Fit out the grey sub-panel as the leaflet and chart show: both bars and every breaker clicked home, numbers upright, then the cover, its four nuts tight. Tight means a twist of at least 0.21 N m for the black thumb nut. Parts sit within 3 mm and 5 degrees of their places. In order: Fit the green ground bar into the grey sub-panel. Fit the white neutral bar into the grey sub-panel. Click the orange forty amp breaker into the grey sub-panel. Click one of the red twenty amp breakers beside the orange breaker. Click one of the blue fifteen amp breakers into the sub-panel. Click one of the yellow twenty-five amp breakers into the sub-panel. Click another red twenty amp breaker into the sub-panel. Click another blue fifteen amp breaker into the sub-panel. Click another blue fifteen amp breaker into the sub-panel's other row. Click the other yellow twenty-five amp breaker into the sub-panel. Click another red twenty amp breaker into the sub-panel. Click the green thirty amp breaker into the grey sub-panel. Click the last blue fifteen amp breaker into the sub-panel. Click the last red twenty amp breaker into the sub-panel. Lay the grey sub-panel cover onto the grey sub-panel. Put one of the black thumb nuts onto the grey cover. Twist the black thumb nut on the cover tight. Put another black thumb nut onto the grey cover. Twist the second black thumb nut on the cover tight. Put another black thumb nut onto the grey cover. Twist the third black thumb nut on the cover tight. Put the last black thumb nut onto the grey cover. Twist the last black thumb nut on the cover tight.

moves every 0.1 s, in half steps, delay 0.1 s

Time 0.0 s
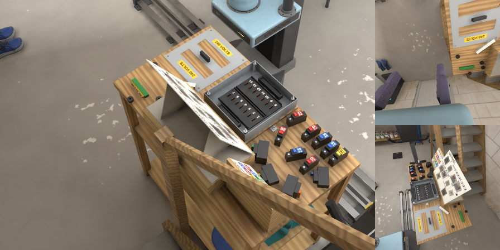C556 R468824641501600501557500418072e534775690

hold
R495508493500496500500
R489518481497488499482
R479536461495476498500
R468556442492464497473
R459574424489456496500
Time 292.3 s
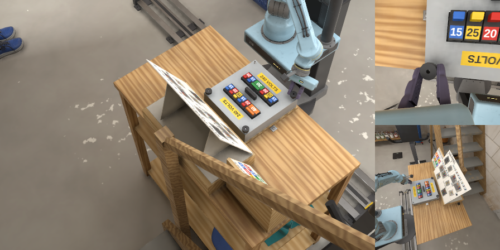C556 R579881532471589465423500564026e571783610

R503504501
hold
R501502502
R499502503
hold
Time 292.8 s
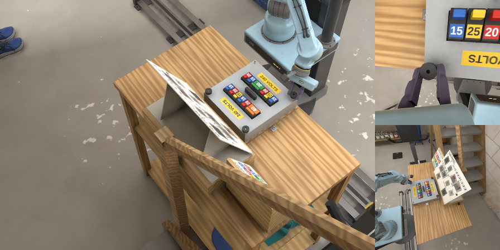C556 R579881533471589465423500564026e571783609

R498504501
hold
Re492504497
R500502500
R499504498
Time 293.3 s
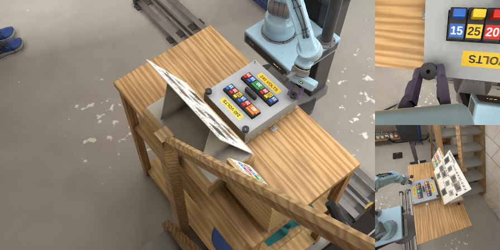C556 R579882533471589465423500564026e570784609

R500504500
R500504500
R500506500
hold
R500504500
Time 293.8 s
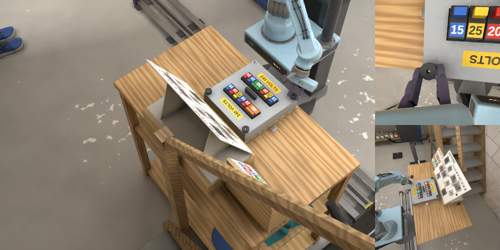C556 R579883533471589465423500564026e570784608

hold
hold
R500504500500500500510
hold
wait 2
R498500501507500495500
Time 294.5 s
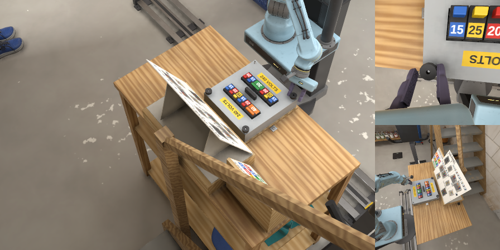C556 R579883533471589465423500564036e570784608

R495496504519500488500
R495494502529500476500
R496498502537500469500
R501502497537500469500
R507502495532500473500
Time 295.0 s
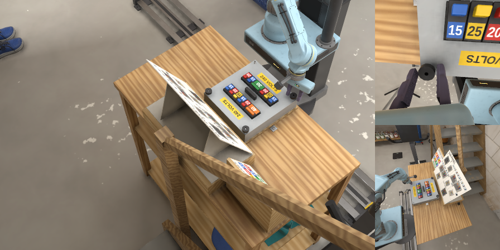C556 R578882533488598486423500564036e561787606

R509502496524500481464
R505500498511500491500
hold
hold
hold
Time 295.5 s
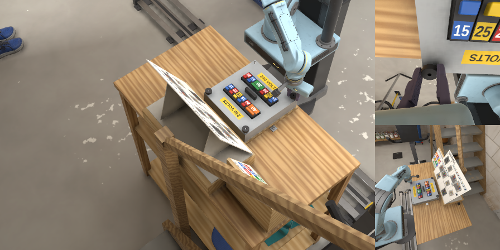C556 R579882533500600500423500564026e554793600

hold
R502502499500512500500
R504502500500536500500
R507502501500562500500
R510502502498586501500
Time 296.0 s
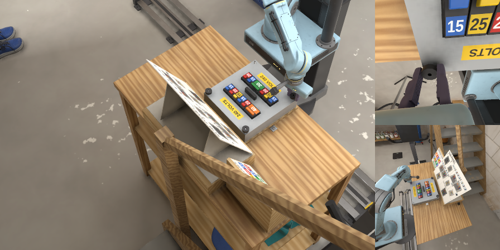C556 R580882533500600501436500577026e555792600

R512502502498600501500
R513502499497604499500
R514502496497606499500
R513500494498608501500
R512500493498610501500
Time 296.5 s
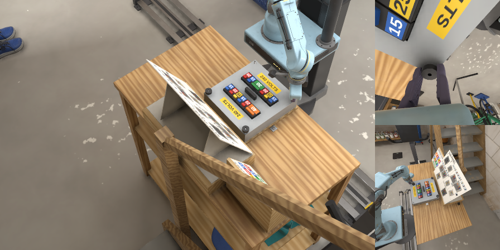C556 R582883534500600501525499597026e564789601

R510500489497610499500
R508500488497608499500
R507500486498610501500
R504500485498610501500
R500500485498610501500
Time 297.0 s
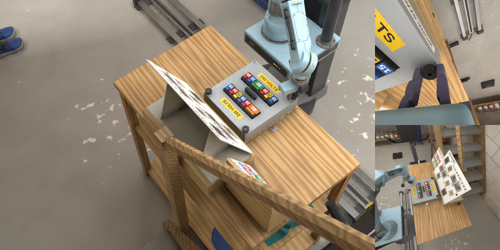C556 R585883532500600501596500527026e573788600

R498500486498612501500
R494500487500612500500
R494500487499614498500
R492500491497612499500
R490500491499614498500
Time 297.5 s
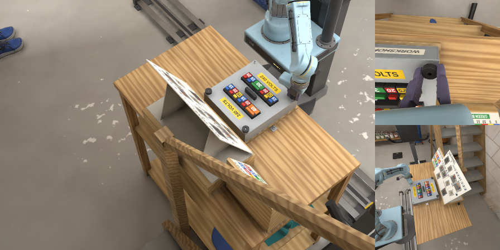C556 R584883528500600500570500429025e580788598

R489500494499616498500
R489500496499614498500
R488500498497614499500
R489500500497614499500
R491500504497614499500
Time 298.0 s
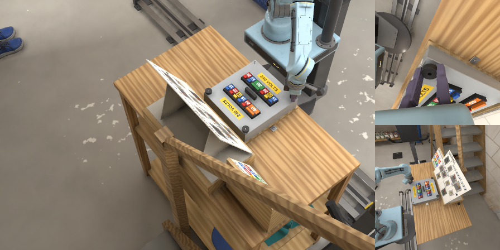C556 R581883528500600501468501405025e587789597

R492500506497612499500
R493500505497598499500
R497500503497572499500
R498500501498542501500
hold
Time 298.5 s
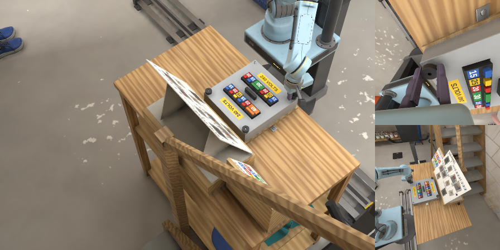C556 R579883530500600501407500463025e593789598

R501500497
hold
R501500497498500501511
hold
hold
hold
